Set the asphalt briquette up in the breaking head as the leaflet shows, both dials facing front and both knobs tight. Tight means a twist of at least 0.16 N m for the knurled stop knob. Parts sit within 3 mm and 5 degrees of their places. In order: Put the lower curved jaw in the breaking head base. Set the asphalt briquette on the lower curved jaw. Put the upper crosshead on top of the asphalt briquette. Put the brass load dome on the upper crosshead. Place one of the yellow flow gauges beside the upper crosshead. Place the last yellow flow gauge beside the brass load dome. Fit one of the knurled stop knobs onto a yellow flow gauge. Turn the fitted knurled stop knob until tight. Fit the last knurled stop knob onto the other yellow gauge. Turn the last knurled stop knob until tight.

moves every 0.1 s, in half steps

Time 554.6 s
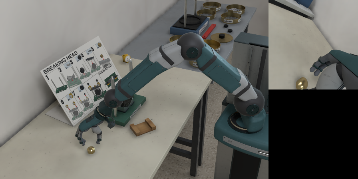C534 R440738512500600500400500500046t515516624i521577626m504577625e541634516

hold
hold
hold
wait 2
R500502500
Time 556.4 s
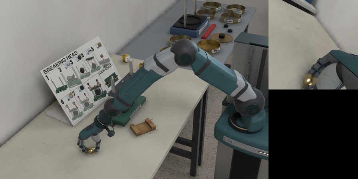C534 R440749512500600500400500500028t516524625i521567626m504567626e536639516

Rt500499500i500498500m500494500
Rt500506499i500496499m500499499
Rt501514497i500493497m500499498
Rt501520495i500489497m500497498
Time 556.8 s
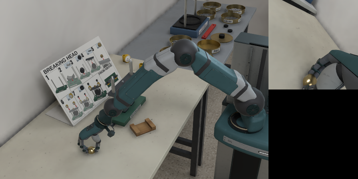C534 R440749512500600500400500500026t515525625i521565626m504566625e536639516

R500496500t501519495i500489497m500495498
R504476501i499488496m500494498
R511456500
R534446501t502517495i499488496
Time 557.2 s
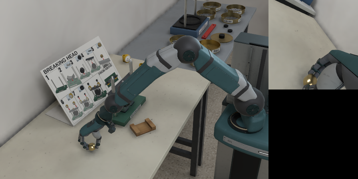C534 R441744512500600500400500500024t515526624i521565625m504566625e539636516

R560446502
R579446502
R588448503
R591448506
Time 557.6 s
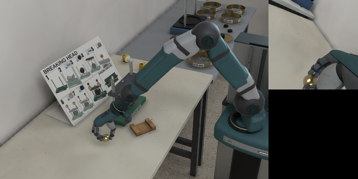C534 R459731513500600500400500500024t515526624i521565625m504566625e554624516

R589450513499502498500
R582448528499506498500
R572446547499510498500
R557448565499516498500
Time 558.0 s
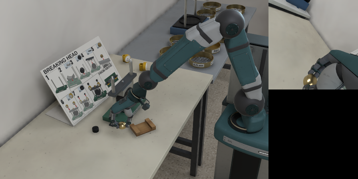C534 R476720520499600500400499506024t515526624i521565625m504566625e574614517

R541452581499520498500
R529456594501522497500
R520458599501522497500
R516458600502522499500t503517496
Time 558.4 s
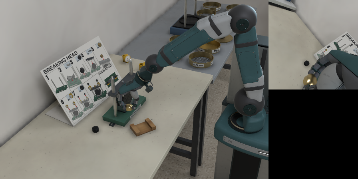C534 R482710539500600500403500522024t515526624i521565625m504566625e584612519

R517458602502522499500
R520458603500524500500
R518458604500524500500
R511464604502522499500
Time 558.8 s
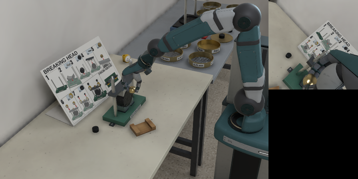C534 R486702560500600500408500539024t516526624i521565625m504565625e588611521

R499472606502520499500
R477490602502516499500
R456508592502512499500
R448520569
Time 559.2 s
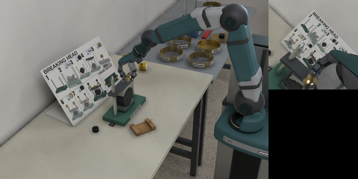C534 R479701579501600500412501548024t516526624i521565625m504565625e579614528

R453522546
R471516527501502502500
R488506513
R497500503
